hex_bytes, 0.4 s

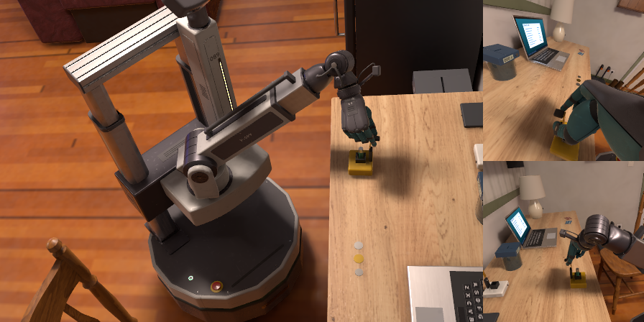R 168 1209 1050, 41 91 -7, -19 1 -98, 8, tips 15 29 122, 15 68 123, 6 36 86, -9 31 77, -18 32 69. Camera 1336, -13 76 64, 99 17 0

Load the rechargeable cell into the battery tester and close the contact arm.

84F80080A7F88057F5FC48028267F480380D811800800800800800800800800800
